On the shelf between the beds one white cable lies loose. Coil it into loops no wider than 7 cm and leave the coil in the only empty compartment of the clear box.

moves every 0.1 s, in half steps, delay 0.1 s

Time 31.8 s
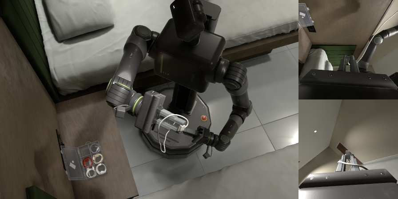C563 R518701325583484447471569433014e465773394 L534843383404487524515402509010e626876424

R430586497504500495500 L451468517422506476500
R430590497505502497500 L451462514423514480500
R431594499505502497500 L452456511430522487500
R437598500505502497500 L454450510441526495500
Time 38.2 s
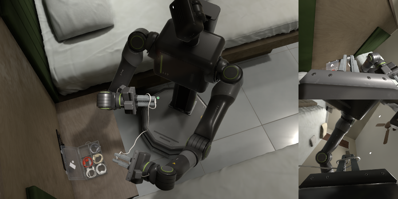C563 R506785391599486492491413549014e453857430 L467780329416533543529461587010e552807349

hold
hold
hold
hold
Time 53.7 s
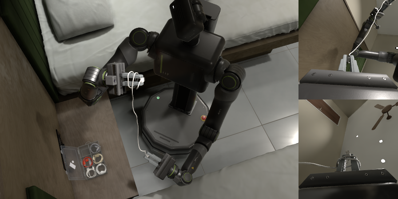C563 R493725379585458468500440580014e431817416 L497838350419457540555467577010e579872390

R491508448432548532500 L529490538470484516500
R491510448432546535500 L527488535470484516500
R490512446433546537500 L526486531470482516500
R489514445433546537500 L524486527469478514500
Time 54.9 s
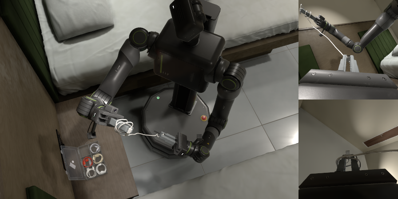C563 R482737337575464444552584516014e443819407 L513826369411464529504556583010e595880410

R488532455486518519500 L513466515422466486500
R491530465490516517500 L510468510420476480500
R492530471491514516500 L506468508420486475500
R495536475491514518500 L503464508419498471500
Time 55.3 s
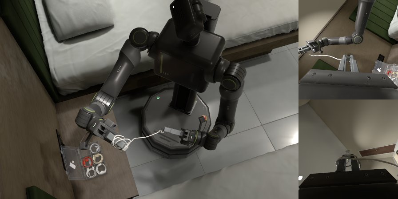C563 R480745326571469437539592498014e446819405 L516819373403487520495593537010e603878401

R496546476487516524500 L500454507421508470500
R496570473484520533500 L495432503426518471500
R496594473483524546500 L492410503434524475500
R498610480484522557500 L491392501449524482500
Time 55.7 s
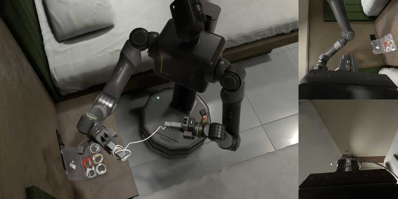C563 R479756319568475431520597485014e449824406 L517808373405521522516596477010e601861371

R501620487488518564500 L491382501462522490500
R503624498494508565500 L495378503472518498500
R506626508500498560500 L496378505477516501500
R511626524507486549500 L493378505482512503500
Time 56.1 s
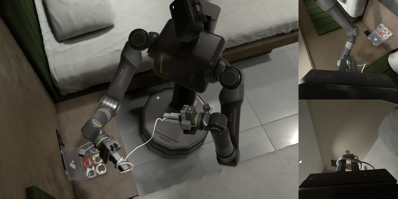C563 R478782315564499424473593476014e452834409 L515784373412538528518582446010e589830346

R517618535509480535500 L492386506488508504500
R518594541509480523500 L487406506491504504500
R521566541505482514500 L486432505494502502500
R515534526502488506500 L489464502
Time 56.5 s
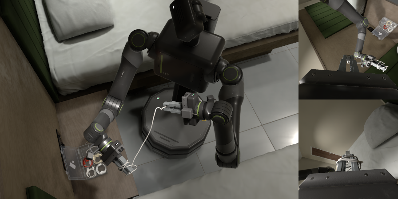C563 R482809323571523434450583476014e456844415 L513758374413539529512575436010e579802339

R507510510
hold
hold
L502498503
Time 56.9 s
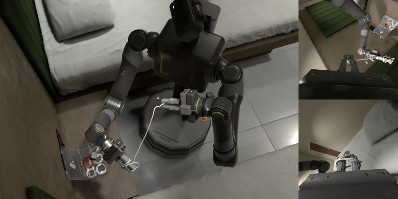C563 R483813324573525436450582474014e456845415 L512756373413539529512575435010e578801339

hold
R505506514500496500500 L496490501
R517524535501490502500 L485474496
R530536564499484503500 L470462489505500497500
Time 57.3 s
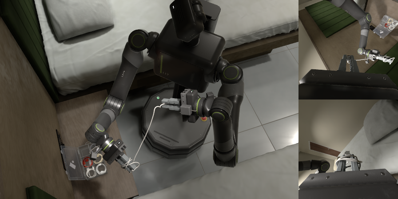C563 R484814326574525438450582473014e457847417 L511754373413539529512575435010e576799339

R539538592498480504500 L454458479513500491500
R545532610496476505500 L444466468523500487500
R546518619493472507500 L439478457529498482500
R541506615502476499500 L442490448534498479500
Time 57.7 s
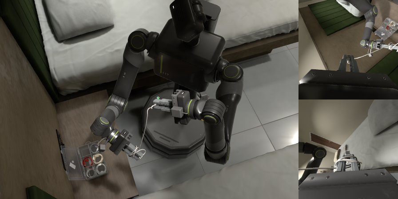C563 R492821343581526447451580466014e460856424 L503747368416542534517580443010e567794341

R530494600523486484500 L447502444535498481500
R521488583546494471500 L455508446535496483500
R515488567565500465500 L463510450533494487500
R512486560576502462500 L468510454529494490500
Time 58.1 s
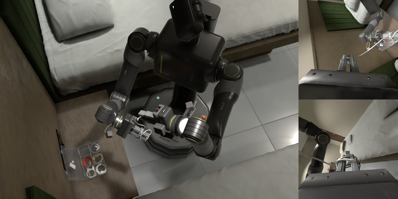C563 R498821365588524460464589474014e461863433 L491747356422544545530589466010e558790344

R509480559580500462500 L470514453528494488500
R507474556581498466500 L473518453528494488500
R504468551583496469500 L474526455525492487500
R501462548584492471500 L477532455524490489500
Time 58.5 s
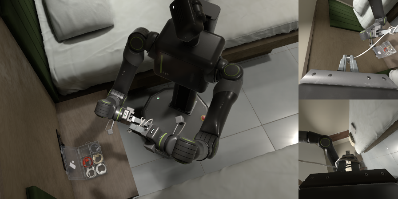C563 R500816379595518474493592539014e456863437 L483751344424540552541591490010e555788345

R500456542584490474500 L479538459521490488500
R499448534585488475500 L484546463519492489500
R498440528586486477500 L487554467516494491500
R496432522585484478500 L489562474514494493500
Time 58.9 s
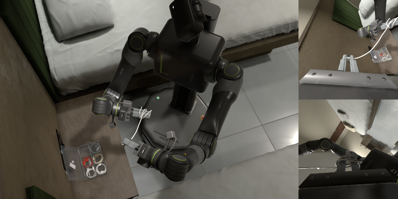C563 R500808386599511489502558582014e451860435 L478759336424538553548588505010e554790346

R497422517585482478500 L491570480514494493500
R498410511583480476500 L495580486517496493500
R500396507583482472500 L500592493518500495500
R499386503578486468500 L504600499523504499500
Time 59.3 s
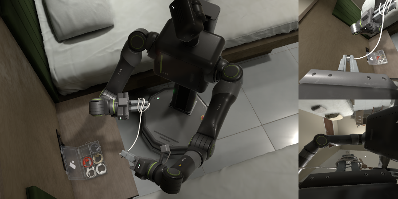C563 R499791390600496506494498600014e448853428 L476775330424536555552583518010e554799346

R498382497570494468500 L510606510535508505500
R495384489562500470500 L516604520549510515500
R494396480549506473500 L525592526562508530500
R493410468536514478500 L535582537561500546500
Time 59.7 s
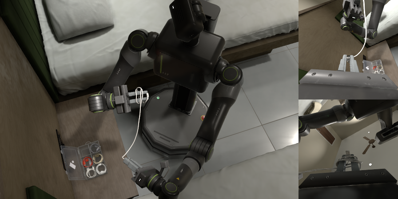C563 R498766389596471503482449584014e445845423 L477798332426517566551578537010e557819350

R490424454522524482500 L544572550546484556500
R487438443499534488500 L551556560523472557500
R488456437468546500500 L552538561495466549500
R488472437446554510500 L545524554480468538500
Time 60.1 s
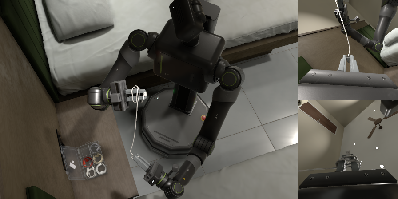C563 R495748377589459480491442581014e441836418 L487815343424463554509575565010e570860374

R490486446438554519500 L535512544475472527500
R490496454432552525500 L527504535475476520500
R492500460431550531500 L524500532475478517500
R494502463432550532500 L523498530476478514500
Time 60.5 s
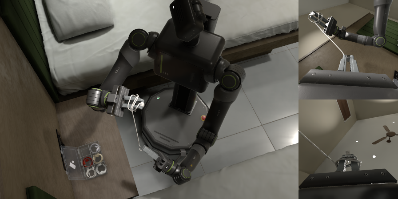C563 R492745365584458465532488594014e442834415 L494817352422457544481585549010e576869385

R495504465433548534500 L521496527476478514500
R494506463433546537500 L520492525475478513500
R490508461433546537500 L519490521474476511500
R489510459434546538500 L518490519474476511500
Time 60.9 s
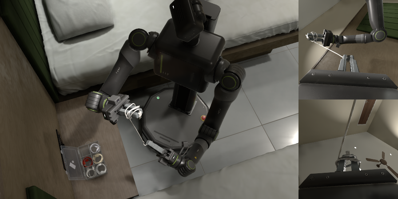C563 R491747357581460458557537574014e444833414 L498816357419456540466589531010e579872390

R490512458436548542500 L519488521471474510500
R491514455437548543500 L518484522465470509500
R488520450440546546500 L520478522460466508500
R486526444449544545500 L521472524450460505500
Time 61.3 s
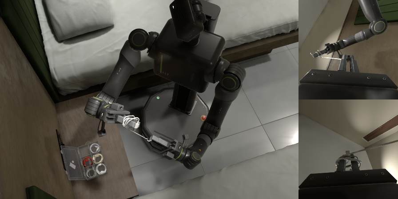C563 R488749348577461449556579524014e446834412 L502814361415458532456590502010e582875396

R485532443462540541500 L523468526438454499500
R486538444475536537500 L521462524431452494500
R487540453482530534500 L516460520426456488500
R491542462486524532500 L510458515423462480500
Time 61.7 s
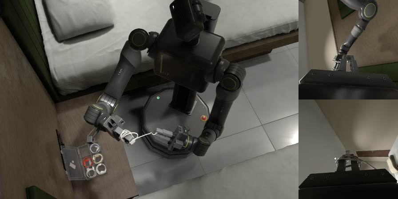C563 R485757335571468437529594484014e449834411 L507807366407469519464578449010e587876397

R494544470487522534500 L507456510421470474500
R497554478486520539500 L503450508424480470500
R500568486485520552500 L497436507425490465500
R508578497486514561500 L493426507435500465500
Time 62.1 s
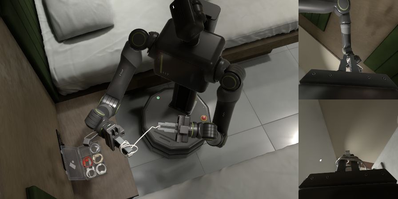C563 R483769327566481428493595469014e452838412 L508796368400499506494531405010e585861370

R518586512488502564500 L486420507452510470500
R526584531492490562500 L479420505474516479500
R531576544494480551500 L474426501491516484500
R532560551496476537500 L473442497502514489500
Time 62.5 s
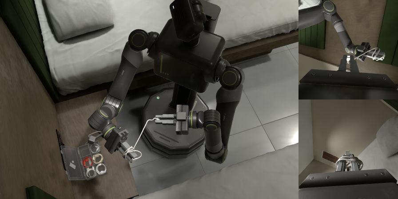C563 R487788330570506429453579461014e455843414 L504779368403521511489503401010e574833350

R526542548500476524500 L474458491509510492500
R518524536500482514500 L482474491508506494500
L492488498505504497500
R503500505
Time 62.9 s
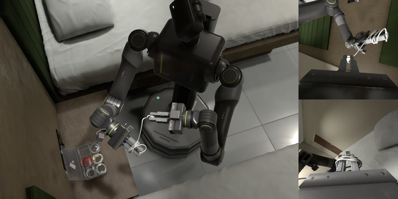C563 R492796338577518439447570453014e455845415 L499771366406527519483508402010e569825347

hold
hold
R508506519499494503500 L490492492507502495500
R514512539497486507500 L480486482515506490500
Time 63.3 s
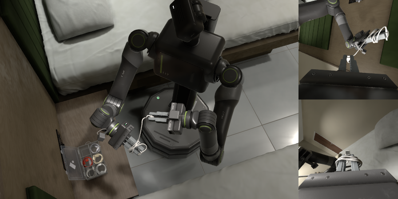C563 R493797340578518441447570452014e455845416 L499770365406528521482511402010e569825347

R518514554498480508500 L470488474525512483500
R520510561502478506500 L466490468534516479500
R519500562501476502500 L465498463540516477500
R516488559501474494500 L468506464546516478500
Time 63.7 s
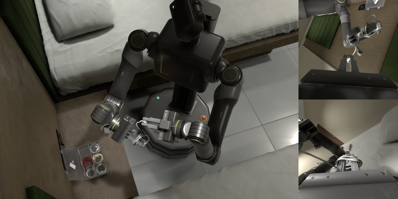C563 R496799350585521452451568445014e455847418 L492769359413534536475533409010e564819346

R515478553501474484500 L471514464547516480500
R513472547503472476500 L473522468545516484500
R511464541505470472500 L477526474543514488500
R509458535507468471500 L482530478542512490500
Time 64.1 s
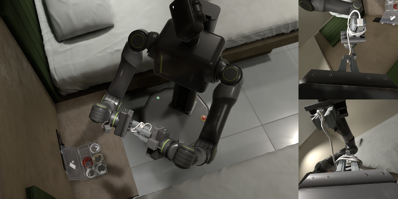C563 R499795361595510471473574438014e452848420 L486773351424529558472565430010e560816347

R507456527505472472500 L489534484543510492500
R506456520505478472500 L493536490544508494500
R502456511503484473500 L498536497554504487500
R501456502501492477500 L502534503565502477500
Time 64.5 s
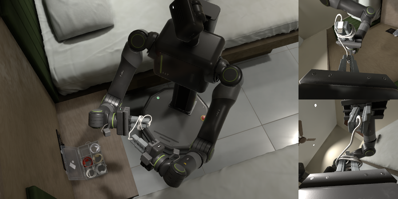C563 R500785366599490489501579439014e453847418 L483780348430512570473587458010e558821350

R500460493499502481500 L508532512574500473500
R497464485499510484500 L513526515579498470500
R496472481495522489500 L519520516580496464500
R496478476491530497500 L523516516578494461500
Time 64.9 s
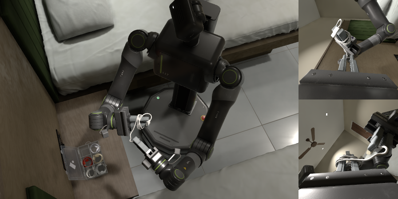C563 R499777363596476484509577437014e454846417 L485788350428484568498598521010e563840358

R495484475489534502500 L527510515576492459500
R495490472490534507500 L534504513575494458500
R495498472491530511500 L538498510576496455500
R493504473493526515500 L539494507575498453500
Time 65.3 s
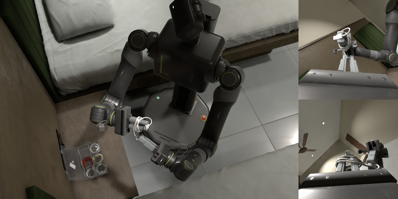C563 R497775356590478463489572432014e453846418 L492789353418475551523567570010e572853365

R495504475496520512500 L538494505573498454500
R494502477498514511500 L536496507570496457500
R494504480501510509500 L532496507563496457500
R493508483503506508500 L527494508557500456500
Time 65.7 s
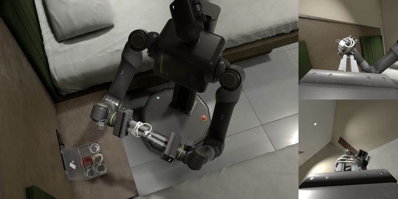C563 R497776351587484453477570433014e453845417 L499787354409479536534514593010e581856365

R490514490503504508500 L520492508551502458500
R489520495506500508500 L513488505546504461500
R489520502506498505500 L509486503544506462500
R490518507505496504500 L507484503542508466500
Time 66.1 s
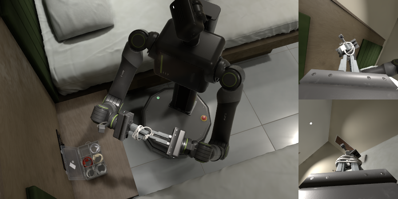C563 R497779349587488453475572435014e454846417 L500784354405491531532475591009e583852361

R492518510505496504500 L501482494535508473500
R494518512503494505500 L496480483528508481500
R494518512 L491478472515504490500
L486476461506500498500
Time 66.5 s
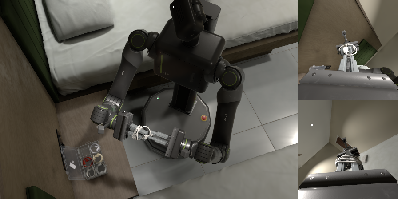C563 R496780349587486452477574436015e454847418 L499783352407502536529448580009e581843355

L486478466
L493490483
hold
hold
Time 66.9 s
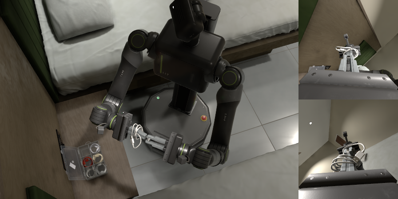C563 R496782350588488454476573436000e454847418 L497781348407502536530447579009e580841353

L503492493
hold
L500492493
hold
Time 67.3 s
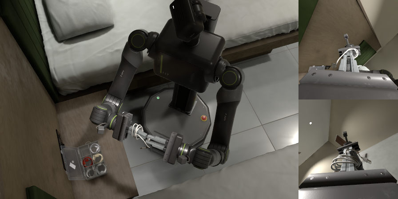C563 R496782350588489454476573436000e454847418 L497781348407502536530447579009e580840353

hold
hold
hold
hold
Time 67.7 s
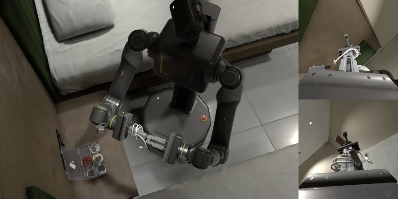C563 R496781350588488454476573436000e454847418 L497781348407502536530447579009e580840353

hold
hold
hold
hold
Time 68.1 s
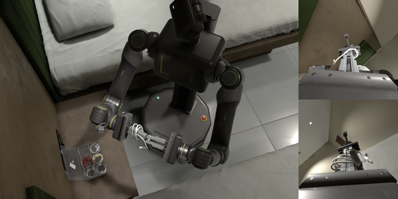C563 R496781350588488454476573436000e454847418 L497781348407502536530447579009e580840353

L501494494499496503512
hold
hold
L500492493498498501500
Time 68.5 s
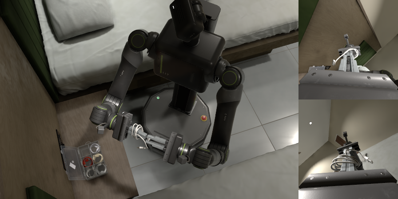C563 R496782350588489454476573436000e454847418 L497781348407501536529446579009e580841353

hold
hold
hold
hold
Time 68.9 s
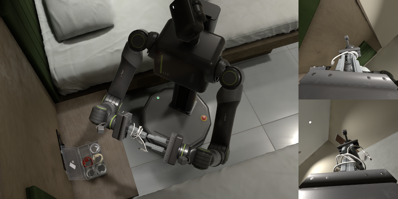C563 R496782351589490455476573436000e453847418 L497780346406501535529447580021e580840352

hold
hold
hold
hold
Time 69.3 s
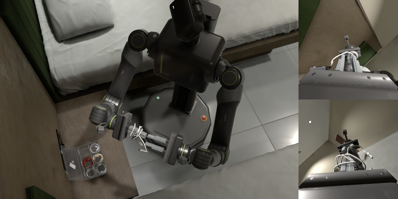C563 R496782351589490455476573436000e453847418 L497780346406501535529447580021e580840353

hold
L518498497500500500511
L535498491498500501500
L546500485494500502500
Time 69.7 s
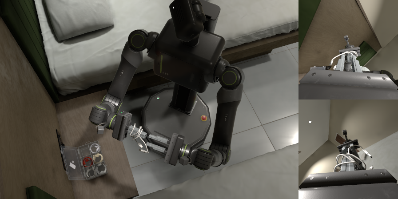C563 R496782351589490455476573436000e453847418 L499780346406501535529447580021e582840352

L543500485486502505500
L527504486466506511500
L511510488447510515500
L500512490436512517500
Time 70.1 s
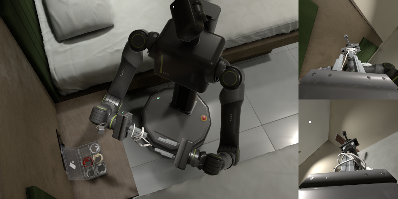C563 R496782351589490455476573436000e453847418 L507781341408503538536470589032e591837350

L497512492435512518500
L499512491433512519500
L500512490430512519500
L499512491430512519500
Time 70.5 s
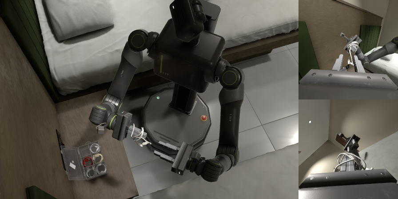C563 R496782351589490455476573436000e453847418 L507784339410510543544515589032e589835349

L499514491432512521500
L499514488433512519500
L499512488435512518500
L498510489439510518500
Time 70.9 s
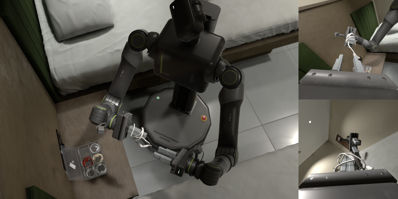C563 R496782351589490455476573436000e453847418 L506787336412519544545562564032e588832347

L497510492449508514500
L501504497471504508500
L501500502489502502500
hold
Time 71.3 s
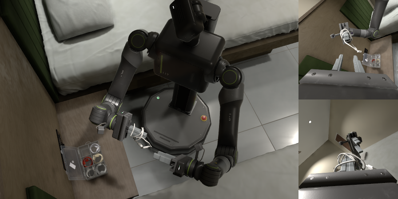C563 R496782351589490455476573436000e453847418 L506789334413524542542582540032e587831347

L499498503
hold
R499498503500500500527
hold
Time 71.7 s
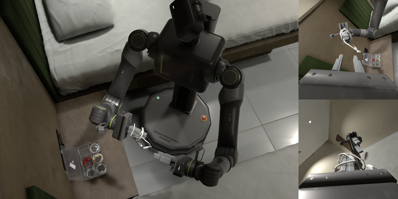C563 R496782351589490455476573436000e453847418 L506789334413525542542582540032e587831346

hold
hold
hold
hold
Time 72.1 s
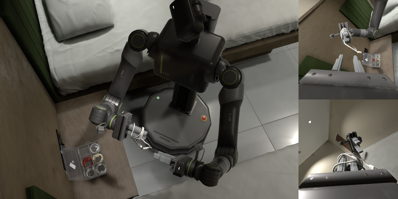C563 R496782351589490455476573436014e453847418 L506789334413525542542582540032e587831346

hold
hold
hold
hold
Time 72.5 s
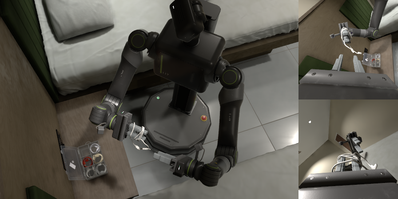C563 R496782351589490455476573436018e453847418 L506789334413525542542582540032e587831346

hold
hold
hold
hold
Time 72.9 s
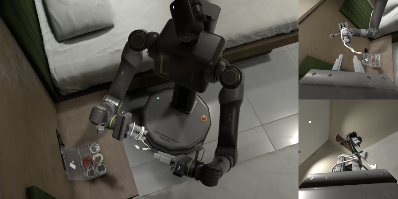C563 R496782351589490455476573436018e453847418 L506789334413525542542582540032e587831346

hold
hold
hold
hold
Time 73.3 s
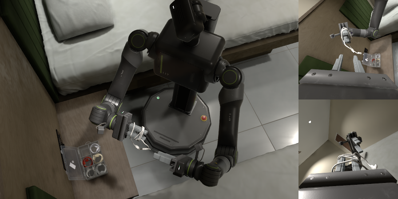C563 R496782351589490455476573436018e453847418 L506789334413525542542582540032e587831346

hold
hold
hold
hold
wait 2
